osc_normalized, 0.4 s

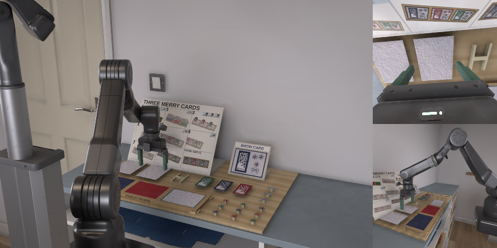R 653 186 52, 0 0 -100, 1 -100 0, 109. Base. Camera -761 -711 756, 85 44 -30, 46 -89 -2

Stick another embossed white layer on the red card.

[0.011, -0.006, -0.042, 0.000, 0.000, 0.000, -0.99, 0.000, 0.000, 0.000]
